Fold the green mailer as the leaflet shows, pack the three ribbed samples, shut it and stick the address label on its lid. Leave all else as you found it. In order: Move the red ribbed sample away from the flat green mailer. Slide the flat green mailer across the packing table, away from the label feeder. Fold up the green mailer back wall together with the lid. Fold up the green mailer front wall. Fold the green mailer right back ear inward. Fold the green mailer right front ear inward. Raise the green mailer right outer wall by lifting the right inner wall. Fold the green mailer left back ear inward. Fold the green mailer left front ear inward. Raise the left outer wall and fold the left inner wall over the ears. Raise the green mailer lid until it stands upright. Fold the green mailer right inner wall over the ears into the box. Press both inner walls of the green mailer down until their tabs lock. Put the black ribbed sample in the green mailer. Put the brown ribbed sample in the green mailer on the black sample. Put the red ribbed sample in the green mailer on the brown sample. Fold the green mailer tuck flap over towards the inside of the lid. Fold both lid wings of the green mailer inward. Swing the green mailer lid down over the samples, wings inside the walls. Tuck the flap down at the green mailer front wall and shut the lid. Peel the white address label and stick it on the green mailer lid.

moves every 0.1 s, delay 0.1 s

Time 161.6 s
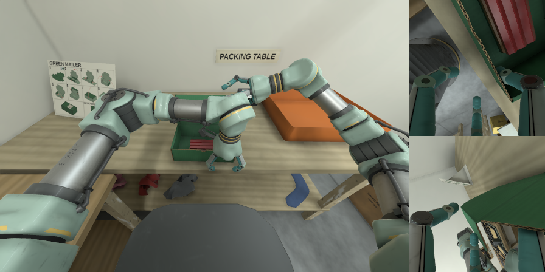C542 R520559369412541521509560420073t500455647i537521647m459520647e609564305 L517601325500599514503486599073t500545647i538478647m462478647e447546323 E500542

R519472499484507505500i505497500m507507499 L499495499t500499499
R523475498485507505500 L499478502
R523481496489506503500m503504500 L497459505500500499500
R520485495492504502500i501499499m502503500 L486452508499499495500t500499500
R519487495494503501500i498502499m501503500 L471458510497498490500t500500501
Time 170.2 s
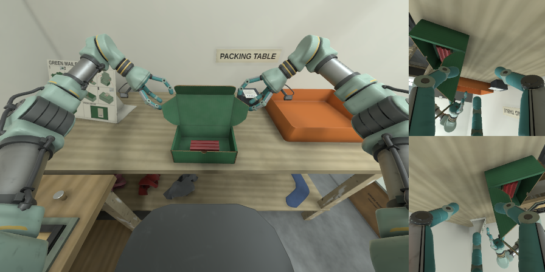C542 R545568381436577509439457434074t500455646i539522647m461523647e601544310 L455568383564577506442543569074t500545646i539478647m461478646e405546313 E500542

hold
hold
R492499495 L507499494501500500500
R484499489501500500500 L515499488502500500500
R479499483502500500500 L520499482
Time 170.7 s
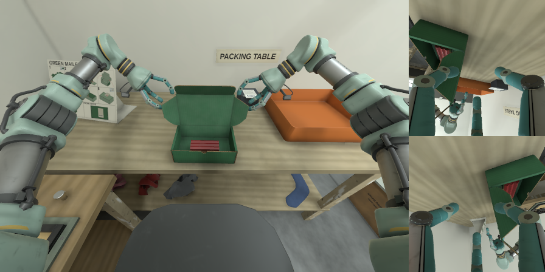C542 R543568380437577510438458434074t500455646i539522647m461523647e602545310 L457568382563577506442542570074t500545646i539478647m461478646e404547313 E500542

R479498480 L520499479
R479498480 L520499478501500499500
R478499481 L521499480
R475499485 L524499483
R475499487501500500500 L524499486501500500500
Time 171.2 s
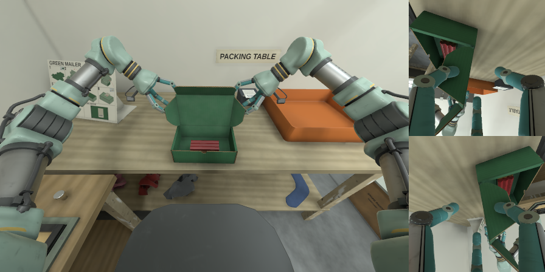C542 R534568373437577511438459433074t500455646i539521647m461523647e604547309 L466568375564577508442541570074t500545646i540479647m461478646e401552312 E500542

R479500483508499499500 L520500482508502500500
R485501476515497499500 L514501475515504500500i499498500
R490505471521495498500i499502500 L508505470521505500500e476530484
R492509469524494498500i500503500 L506508468524506500500i499497500
R493513471526493497500 L505513470525506501500
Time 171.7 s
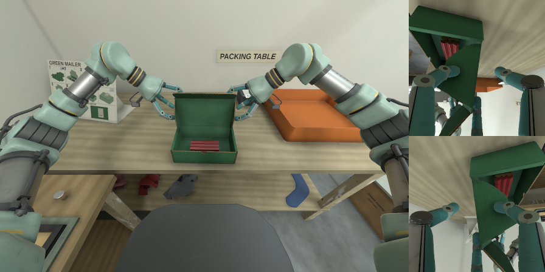C542 R527571363438574526441478422074t500455646i539521646m460522647e611552304 L472571365564574522446522581074t500545646i539479646m460478646e394560307 E500542

R493517473526493497500i500504500 L505517473526507502500
R494520475526493497500i499503500 L504520475526507502500i499497500m501499500
R494520477525493497500i499503500 L504520477526507502500i499497501
R496515483518495497500m502501499 L503515483518505501500
hold
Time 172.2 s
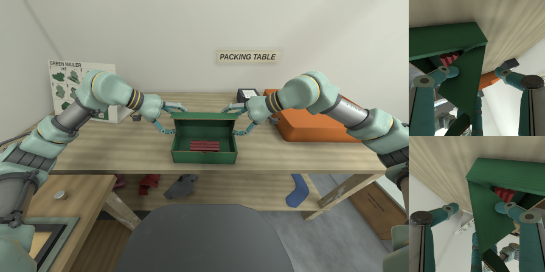C542 R526578356438566543448506415075t500455646i540523646m460522647e620560296 L473578357564566539453493588075t500545646i540477647m460478646e385572298 E500542

L501502496504501500500i498498500
R499500499501500500500i498501500m501502500
Li498499500m502498501
hold
hold
R508505494505499499500i498500501 L492505495505501501500i498500500
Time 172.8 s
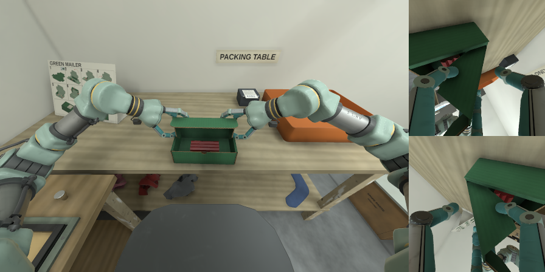C542 R525578355438565545449510415075t500455646i540524646m461522646e620561295 L473578356565564541454490588075t500545646i539476647m461478647e384573297 E500542

R516511489510498498500m501502501 L484512490509502501500
R519519484510498498500 L480519485510502501500
R516524482508498499500i498499500 L483524483507502501500i498501499m502499499
R511529482i500499500 L487528484504501501500i500501500
R507531485m504500499 L492530486i501501500m503500499
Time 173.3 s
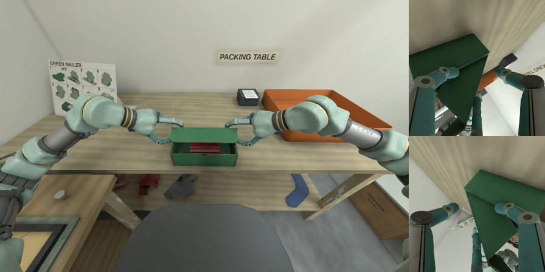C542 R531586350438561550451519415075t500455646i538523647m459524647e627566287 L467586352565561546456481588074t500545646i537477646m460477647e377578288 E500542

R504523490e506508490 L495523490
hold
Rm505499500 Lm504500499
hold
Rm505499500
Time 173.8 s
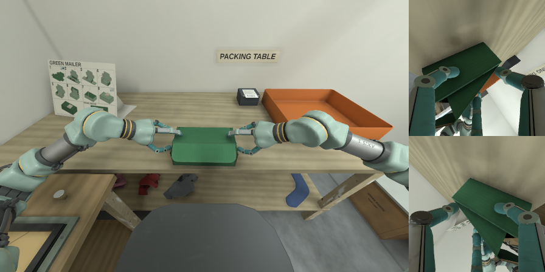C542 R532591348438560550451520415075t500455646i538523647m460523647e629567284 L466591349565561546456480588074t500545646i538477647m461477646e375581284 E500542

R500499499
R500494502 L500493501m503500500
R500483506 L500483505
R500474512498500500500 L500474510498499499500
R501470515494500501500 L500470514495498499500m499501501
R504465514492501501500 L497464514493498499500
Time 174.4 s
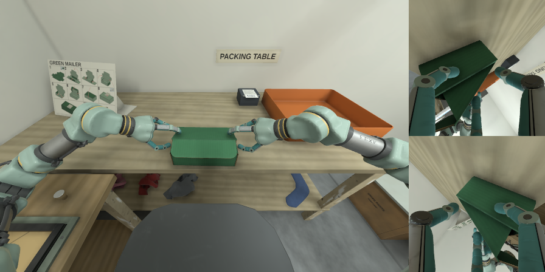C542 R532586350438561549451519415072t500455646i538523647m463523647e627564286 L466586351564561546455482588073t500545646i538477647m463477646e377578288 E500542

R508456509492501501500m498500500 L493455510492498499500m498500500
R503453495492499497500 L497454507492501504500m499500500
R491460475489494491500m497500500 L509463506492505511500
R478472456485489485500 L522478508492509518500
R469484443482485480500 L530491510491512523500
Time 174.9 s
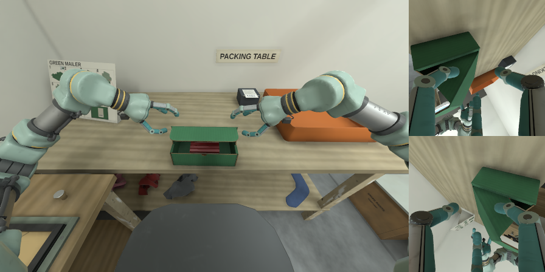C542 R532571349440570539454509412073t500455646i538523647m462522647e623552293 L466571356561570537457489590074t500545646i538477647m461478647e383563299 E500542

R467488435481482476500 L532498511491513526500
R468488431480481475500 L530499511491514527500
R472483430480481474500 L527496511491514527500
R477478431479481474500 L524492512491514527500
R480473433479481474500 L522487513491514527500
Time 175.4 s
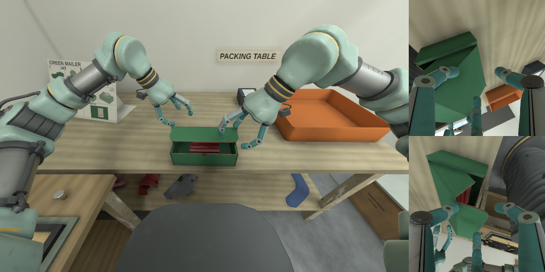C542 R520566321462592504478495403074t500455646i538523647m461522647e605532306 L478571360537592516480491597074t500545646i538477647m461478647e406541314 E500542

R482468436479481475500 L520483515491514528500
R477475447482483478500 L524489515493513525500
R468492464486487483500 L531502515494510520500
R457515484491491489500 L539522514496507514500
R449534502495495494500 L546541513
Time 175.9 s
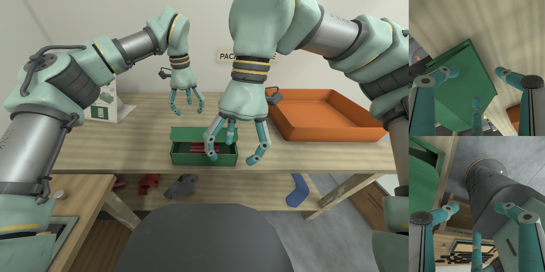C542 R511558299495597475496474403074t500455646i538523647m461522647e579518313 L487569366505600501500499600074t500545646i538477647m461478647e437525319 E500542

R455537509 L541544509
R471526507 L527530504
hold
hold
hold
